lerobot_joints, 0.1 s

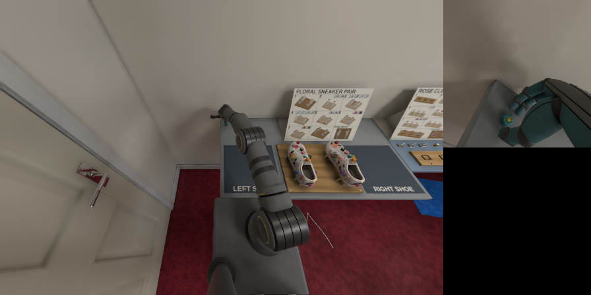R joints -13 75 5 45 -42 33 58, 695 124 819, 0 0 -100, 97 -26 0, 28, tips 13 18 104, 20 58 106, 5 59 105. Torso joints 576. Base. Head 0 56. Camera 11 159 1536, 56 0 -83, 0 -100 0
{"j1.pos": -12.5, "j2.pos": 75.3, "j3.pos": 5.3, "j4.pos": 44.6, "j5.pos": -41.9, "j6.pos": 32.8, "j7.pos": 57.8, "grip.pos": 34, "thumb_x.pos": 12.8, "thumb_y.pos": 18.3, "thumb_z.pos": 104.5, "index_x.pos": 20.1, "index_y.pos": 58.0, "index_z.pos": 105.7, "middle_x.pos": 5.2, "middle_y.pos": 59.2, "middle_z.pos": 105.2, "t1.pos": 576.3, "forward.pos": 0.0, "left.pos": 0.0, "turn_left.pos": 0.0, "pan.pos": 0.0, "tilt.pos": 56.0}

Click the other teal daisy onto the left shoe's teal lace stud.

{"j1.pos": -12.7, "j2.pos": 76.5, "j3.pos": 5.0, "j4.pos": 43.6, "j5.pos": -41.9, "j6.pos": 32.4, "j7.pos": 58.0, "grip.pos": 24, "thumb_x.pos": 12.8, "thumb_y.pos": 22.3, "thumb_z.pos": 104.5, "index_x.pos": 20.1, "index_y.pos": 52.0, "index_z.pos": 105.7, "middle_x.pos": 5.2, "middle_y.pos": 54.2, "middle_z.pos": 105.2, "t1.pos": 576.4, "forward.pos": 0.0, "left.pos": 0.3, "turn_left.pos": 0.0, "pan.pos": 0.0, "tilt.pos": 56.0}
